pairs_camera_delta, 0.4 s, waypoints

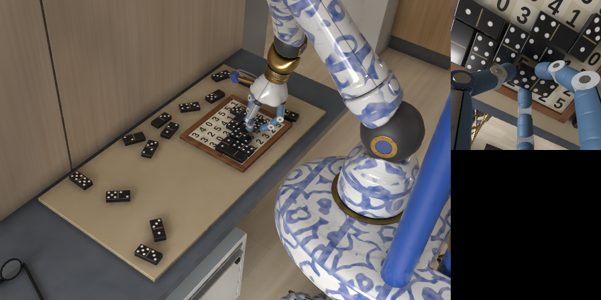R 76 -67 1460, -28 70 66, 59 -42 69, 27, tips 0 -21 146, 18 10 146, -20 10 147. Base. Camera 995, 5 -73 -68

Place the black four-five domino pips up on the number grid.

position x=-3 y=+11 z=+10 rotation rx=-2.2 ry=+0.4 rz=-1.3 grip=-15 thumb thumb_x=+0 thumb_y=+3 thumb_z=-2 index index_x=-8 index_y=-2 index_z=-3 middle middle_x=+7 middle_y=-2 middle_z=-3 | base forward=+0 left=+0 turn_left=+0.0
